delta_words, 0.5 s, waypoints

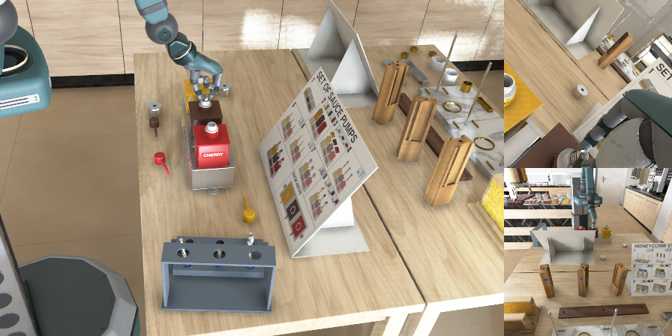R -73 741 1182, -1 100 0, 95 1 31, 3, tips 15 34 125, 16 59 126, 6 45 63. Base. Camera 1723, 4 64 77, 100 -7 0

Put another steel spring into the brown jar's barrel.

R up 1 tipaway 0 open 13t500491500i499510500m500499504 B500500500
